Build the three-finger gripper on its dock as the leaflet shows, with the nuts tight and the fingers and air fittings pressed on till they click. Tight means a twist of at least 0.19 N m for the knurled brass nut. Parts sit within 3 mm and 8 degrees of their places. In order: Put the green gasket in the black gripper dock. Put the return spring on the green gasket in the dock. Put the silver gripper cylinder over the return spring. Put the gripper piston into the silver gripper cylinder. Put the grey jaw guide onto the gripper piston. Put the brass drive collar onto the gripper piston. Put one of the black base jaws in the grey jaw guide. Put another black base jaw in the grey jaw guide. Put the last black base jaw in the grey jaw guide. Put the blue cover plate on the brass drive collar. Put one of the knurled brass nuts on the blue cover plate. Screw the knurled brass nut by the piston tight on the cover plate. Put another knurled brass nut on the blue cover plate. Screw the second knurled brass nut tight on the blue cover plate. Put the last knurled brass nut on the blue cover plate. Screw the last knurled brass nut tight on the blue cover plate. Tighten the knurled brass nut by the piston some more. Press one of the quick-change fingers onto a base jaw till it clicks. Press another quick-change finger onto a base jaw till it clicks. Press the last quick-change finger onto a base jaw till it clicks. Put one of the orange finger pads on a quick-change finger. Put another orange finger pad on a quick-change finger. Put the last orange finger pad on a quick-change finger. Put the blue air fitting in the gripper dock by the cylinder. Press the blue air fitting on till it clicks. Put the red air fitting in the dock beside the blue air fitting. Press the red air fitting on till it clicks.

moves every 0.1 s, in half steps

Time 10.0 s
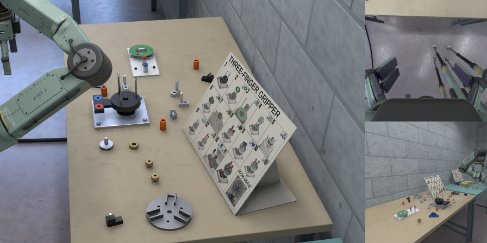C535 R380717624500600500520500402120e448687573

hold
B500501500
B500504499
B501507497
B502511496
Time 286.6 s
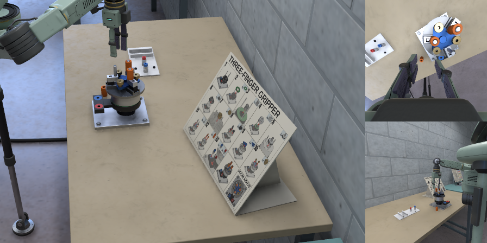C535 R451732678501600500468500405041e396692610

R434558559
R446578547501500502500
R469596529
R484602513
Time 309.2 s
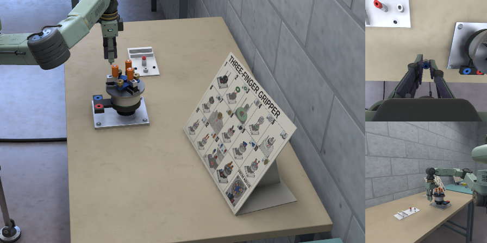C535 R443752700501600501520500402014e412701617

R458486396
R473486392499502503500e416500425
R483488388e409498430
R488490385e412508437
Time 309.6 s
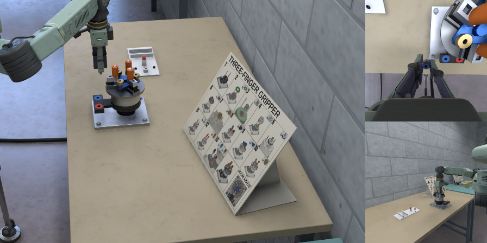C535 R438749677500600501519501402014e395702601

R490496391e419522443
R494518420
R498540449
R500546478
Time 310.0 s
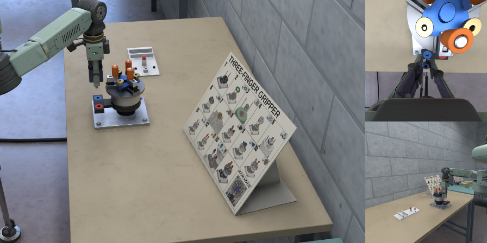C535 R437754662499600500519500402014e383707592

R499540494
R500526500
R500514500
R500506500
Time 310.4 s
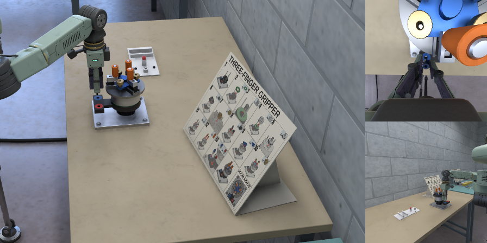C535 R437759662499600500519500402014e382710591

hold
hold
hold
R503506501500502500500
R503514503
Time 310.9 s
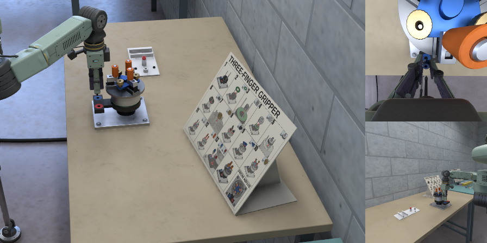C535 R437760662499600500518500402014e382710591

R503514503
R503512501
R500508500
R499510498
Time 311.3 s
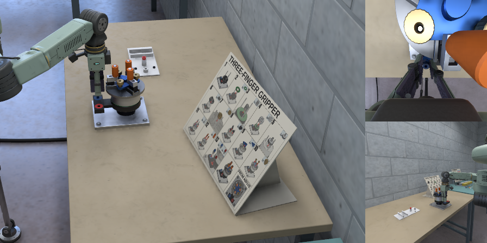C535 R437762663500600500518500402014e383712591

R499512498
R500514500
R500512500
R500508500
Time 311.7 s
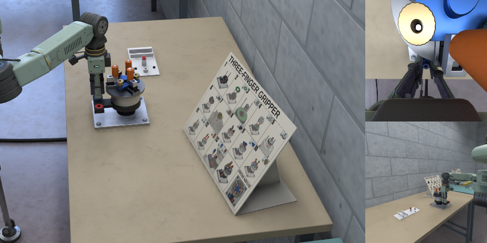C535 R437764662500600500518500402014e383713591

hold
hold
R500502500500500500510
R500498500500500500508
R500486500
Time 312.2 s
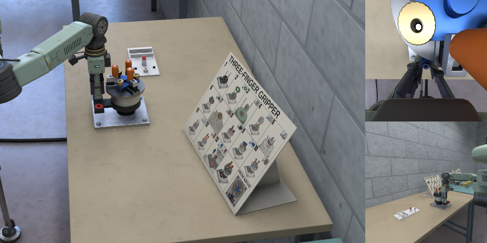C535 R437765662500600500518500402020e383713591

R500472500
R500472500
R500482500
R500492500
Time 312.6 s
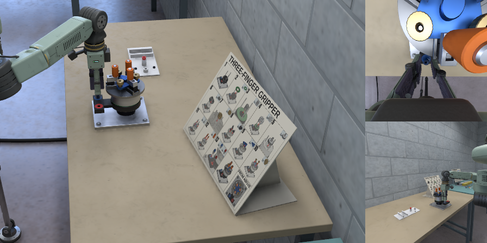C535 R437760662500600500518500402023e383711591

hold
hold
R500500500500500500477
hold
